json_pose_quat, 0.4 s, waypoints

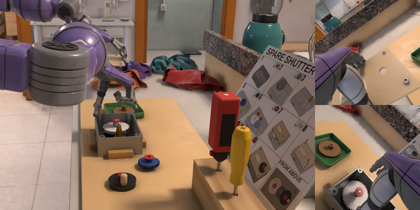R 503 56 90, 0 0 -100, 94 34 0, 68, tips 17 -10 124, 15 104 124, 6 44 74, -10 40 66. L 500 430 132, 11 -4 -99, -99 0 -11, 96, tips 15 16 120, 21 -112 120, 5 -112 121, -12 -112 119. Base. Camera 414 -905 445, 19 92 -33, 98 -19 3
{"right": {"position": [0.503, 0.056, 0.090], "rotation": [0.001, -0.572, -0.820, -0.001], "gripper": 0.068, "thumb": [0.017, -0.010, 0.124], "index": [0.015, 0.104, 0.124], "middle": [0.006, 0.044, 0.074], "ring": [-0.010, 0.040, 0.066]}, "left": {"position": [0.500, 0.430, 0.132], "rotation": [0.024, -0.704, 0.708, -0.053], "gripper": 0.096, "thumb": [0.015, 0.016, 0.120], "index": [0.021, -0.112, 0.120], "middle": [0.005, -0.112, 0.121], "ring": [-0.012, -0.112, 0.119]}, "base": [0.000, 0.000, 0.000]}

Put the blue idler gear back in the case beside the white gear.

{"right": {"position": [0.505, 0.050, 0.095], "rotation": [0.001, -0.574, -0.819, -0.001], "gripper": 0.070, "thumb": [0.015, -0.009, 0.124], "index": [0.015, 0.102, 0.125]}, "left": {"thumb": [0.013, 0.007, 0.122], "index": [0.021, -0.101, 0.123], "middle": [0.005, -0.110, 0.122], "ring": [-0.012, -0.105, 0.121]}}
